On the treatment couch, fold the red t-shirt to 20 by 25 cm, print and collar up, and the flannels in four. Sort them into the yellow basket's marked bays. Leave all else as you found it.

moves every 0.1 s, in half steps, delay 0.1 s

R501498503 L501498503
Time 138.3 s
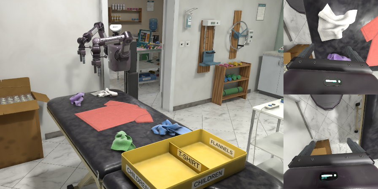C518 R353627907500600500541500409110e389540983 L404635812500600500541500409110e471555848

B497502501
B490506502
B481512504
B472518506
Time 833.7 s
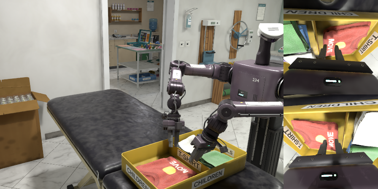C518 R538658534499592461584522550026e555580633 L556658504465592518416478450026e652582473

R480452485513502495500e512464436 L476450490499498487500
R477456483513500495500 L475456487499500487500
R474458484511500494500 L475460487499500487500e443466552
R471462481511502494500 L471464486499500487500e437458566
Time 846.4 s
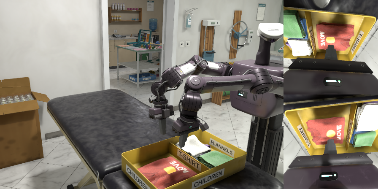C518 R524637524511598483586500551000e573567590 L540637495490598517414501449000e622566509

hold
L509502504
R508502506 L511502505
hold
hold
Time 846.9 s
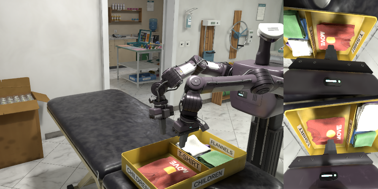C518 R524637524511598483586500551000e573567591 L541637496490598517414501449000e622566508

hold
hold
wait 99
R518492523500504500510e477484538 L525492507499496502510e522486468
R532480542497508501520e457466586 L547480512499494502520e551466433
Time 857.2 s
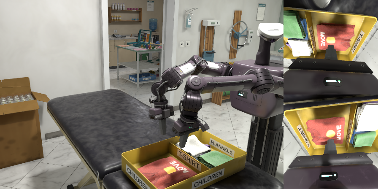C518 R525637524510598483586500551000e572567591 L541637496490598517414501449000e622566508

R544462556495510502500e454466611 L565462517500490504500e569460421
R553456564495510502531e467468612 L575456523500488504531e579460427
R557454570497512503500e485460607 L580454526500488504500e581466439
R559456571497512501536e499460600 L583456525500488504518e578476451
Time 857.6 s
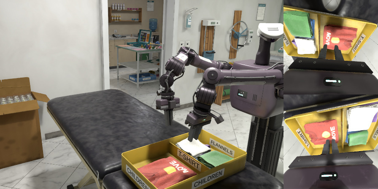C518 R533629536507597479590503544014e563558616 L555629499485598516419497442030e639556490

R559456571497514501500e505470594 L582456522500486504500e579472462
R558456573496514500518e513470591 L582456522500486504512e577472472
R558454573496512500500e519474587 L582454522501488503500e575476478
R558454573497512501512e524482582 L581454524501488503511e576476485
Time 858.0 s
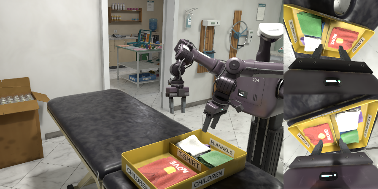C518 R545619552503597475594506533054e564550640 L573619504480597514426494433054e659550480

R556454572497514501500e525488578 L581454524500486504500e575482489
R556454572497514501508e534484578 L582454522500486504509e577480494
R552458566497512501500e535488570 L576456520501488503500e570484500
R548462560497510501506e535496561 L569460517501488503505e560494497
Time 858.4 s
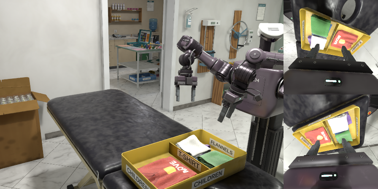C518 R557609568498596472597509523074e570547659 L590609509474596512433491426075e678545477

R538470549498508499500e528500547 L555470513499490502500
R529476539500508500500 L541476511500494500500e534496502
R517486522 L524486506e520494504
L510494502500498500500e506496502
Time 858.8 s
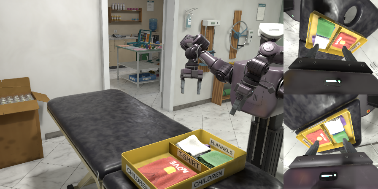C518 R565603577495595470598510516080e577547671 L601603511472596510439490422080e689545477

L502500501
hold
hold
hold
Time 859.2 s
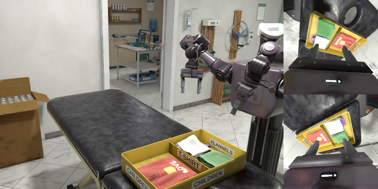C518 R565603577496596471598510517080e577547672 L601603511472596510439490421080e691544477

L503496503
R501496498 L499496502
L497496501
hold
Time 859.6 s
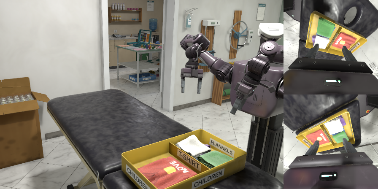C518 R565602577495595471598510517080e577546672 L601602512472596510439490421080e690544477

hold
hold
hold
hold
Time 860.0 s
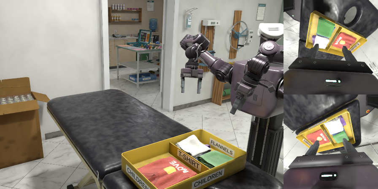C518 R565602577496596471598510517080e577546671 L601602512472596510439490421080e690544477

hold
hold
hold
hold
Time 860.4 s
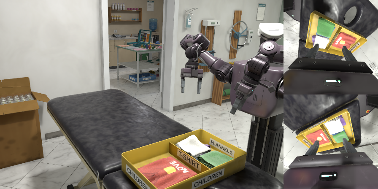C518 R565602577496595471598510517080e577546671 L601602512472596510439490421080e690544477

done
